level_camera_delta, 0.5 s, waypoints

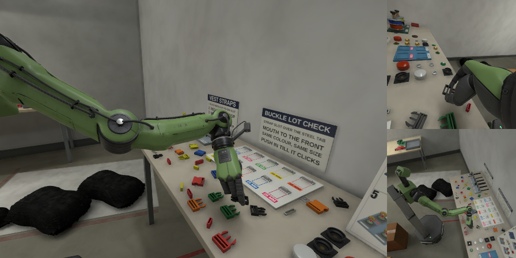R 136 339 433, 33 94 -12, -20 -6 -98, 11, tips 15 29 124, 16 66 125, 6 44 63, -10 42 56. Base. Camera 439, 0 32 95, 100 -1 0

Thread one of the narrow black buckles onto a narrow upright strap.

R505463534502485502489t501508498i501492498m500501499r500501500 B500500500
